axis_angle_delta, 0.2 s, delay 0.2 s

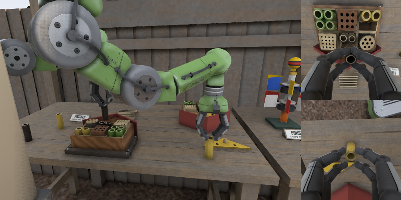R 289 -519 92, 0 0 -100, 22 98 0, 17, tips 19 -17 146, 18 16 146, -18 15 146, -18 -15 146. L 475 -114 172, 0 0 -100, 22 97 0, 0, tips 19 7 147, 18 -8 146, -18 -8 147, -18 9 146. Base. Camera -292 -278 404, 96 -5 -29, -6 -100 -2

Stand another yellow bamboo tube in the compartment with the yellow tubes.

right position: 0.0 0.1 -1.2; gripper: 0.4; thumb: 0.0 0.7 0.1; index: 0.0 -0.6 0.1; middle: 0.0 -0.7 0.1; ring: 0.0 0.7 0.1
left position: 0.0 0.1 -3.6; rotation: 0.90 -0.44 -0.01 0.6; thumb: 0.0 -0.3 -0.1; index: 0.0 0.5 -0.2; middle: 0.0 0.4 -0.2; ring: 0.0 -0.5 -0.2
base: 0.0 0.0 0.0
